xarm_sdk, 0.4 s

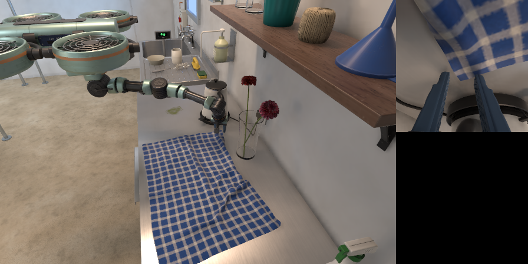R 646 -163 24, 22 41 -88, -87 50 2, 33. Camera 310 -1120 784, 17 77 -61, 98 -22 -1
arm.set_servo_cartesian([646.0, -162.8, 24.0, 178.9, 27.8, -120.4])
arm.set_gripper_position(350)

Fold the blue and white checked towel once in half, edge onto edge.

arm.set_servo_cartesian([646.4, -162.6, 14.0, 179.1, 27.9, -120.3])
